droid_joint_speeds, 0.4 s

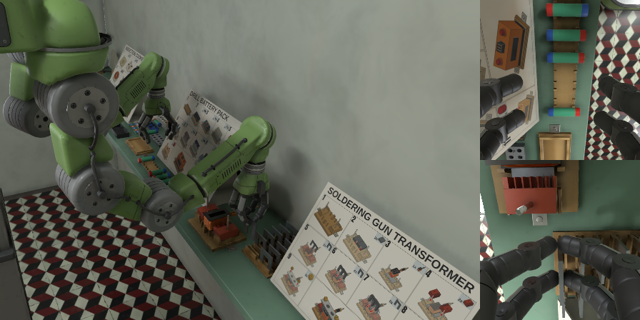R joints -8 2 38 76 105 165 113, 502 -140 110, -4 0 -100, 100 0 -4, 0, tips 18 -10 145, 18 6 145, -18 9 146, -18 -8 147. L joints 25 -15 67 66 107 162 81, 443 368 154, 0 0 -100, -100 1 0, 66, tips 18 41 146, 18 -41 146, -18 -41 146, -18 41 147. Torso joints 747. Base. Camera -44 -915 787, 49 74 -47, 85 -52 6

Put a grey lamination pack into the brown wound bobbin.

[-0.47, -0.01, 0.21, -0.14, 0.02, -0.02, 0.48, 1.00, 0.000, 0.075, -0.047, 0.000, -0.097, -0.077, 0.000, -0.096, -0.080, 0.000, 0.096, -0.082, -0.01, 0.02, -0.02, -0.01, 0.00, 0.00, 0.01, 0.47, 0.000, 0.000, 0.000, 0.000, 0.000, 0.000, 0.000, 0.000, 0.000, 0.000, 0.000, 0.000, 0.000, 0.000, 0.000, 0.000]
